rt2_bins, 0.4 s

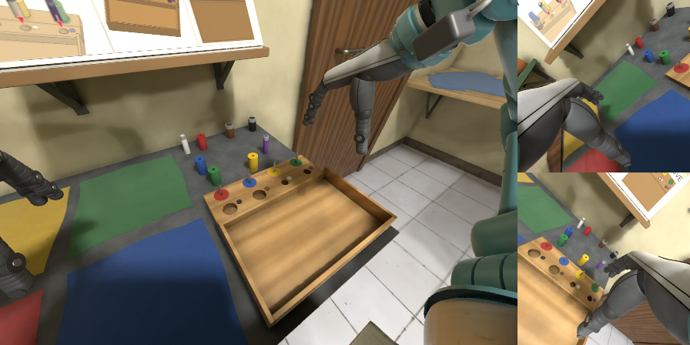R 420 -304 203, 0 0 -100, 100 0 0, 96, tips 15 -12 123, 21 105 124, 4 106 125. L 461 105 187, 0 0 -100, -100 0 0, 96, tips 15 12 123, 21 -106 124, 4 -106 125. Base. Head -32 42. Camera 249 -44 359, 63 -39 -67, -53 -85 0

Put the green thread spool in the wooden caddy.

0 166 163 126 105 125 170 81 128 142 129 128 114 129 128 114 128 128 128 128 128 128 128 0 128 128 128 128 128 128 128 128 128 128 128 128 128 128
